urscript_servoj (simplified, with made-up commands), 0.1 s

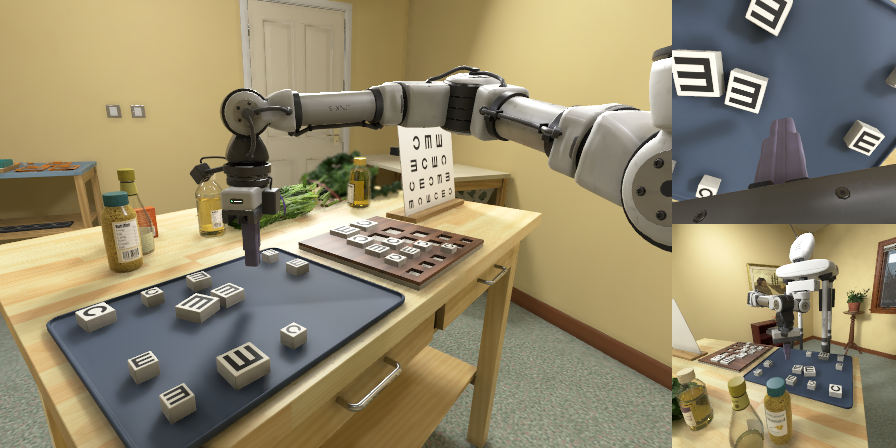R joints 38 102 -92 99 -79 86 24, 746 108 65, 0 0 -100, 60 -80 0, 0. Torso joints 655. Base. Camera 284 430 288, 63 -72 -29, -75 -66 1
servoj([0.6640, 1.7759, -1.6109, 1.7353, -1.3746, 1.4968, 0.4154])
rq_move(255)
set_torso([0.655])
set_base([0.000, 0.000, 0.0000])

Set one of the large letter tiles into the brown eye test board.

servoj([0.6625, 1.7761, -1.6134, 1.7370, -1.3750, 1.4942, 0.4355])
rq_move(254)
